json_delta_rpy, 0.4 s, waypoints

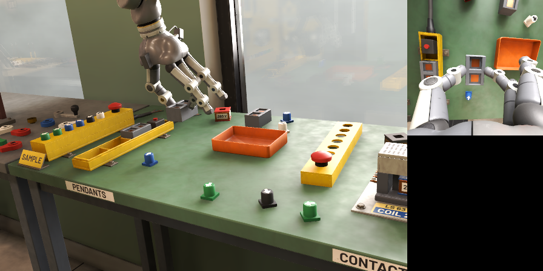R 612 169 115, 28 2 -96, 38 -92 9, 38, tips 0 -31 175, 30 102 174, 0 30 177, -30 95 176. Base. Camera 97 -714 371, 51 79 -32, 82 -57 -10

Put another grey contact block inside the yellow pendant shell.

{"arm": {"position": {"x": -86.7, "y": 51.6, "z": -1.5}, "rotation": {"roll": 0.1, "pitch": 0.3, "yaw": -1.2}, "grip": 0.15, "thumb": {"thumb_x": 0.0, "thumb_y": 19.9, "thumb_z": -6.9}, "index": {"index_x": 0.0, "index_y": 0.8, "index_z": -0.9}, "middle": {"middle_x": 0.0, "middle_y": -30.8, "middle_z": -11.1}, "ring": {"ring_x": 0.0, "ring_y": -0.7, "ring_z": 0.3}}, "base": {"forward": -0.2, "left": 0.0, "turn_left": 0.0}}
